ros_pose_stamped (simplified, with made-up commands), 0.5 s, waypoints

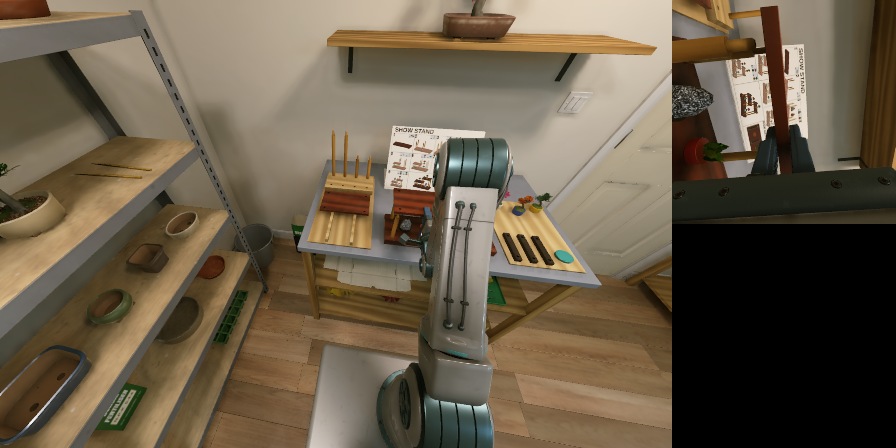R 616 -64 175, 100 -1 0, 0 -1 100, 12. Base. Camera 3 162 720, 68 10 -73, 15 -99 0
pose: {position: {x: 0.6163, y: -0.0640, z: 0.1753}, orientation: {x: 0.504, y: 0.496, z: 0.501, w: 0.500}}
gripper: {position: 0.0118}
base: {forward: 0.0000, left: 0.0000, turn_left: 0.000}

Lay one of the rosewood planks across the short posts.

pose: {position: {x: 0.6182, y: -0.0634, z: 0.1498}, orientation: {x: 0.499, y: 0.505, z: 0.495, w: 0.500}}
gripper: {position: 0.0000}
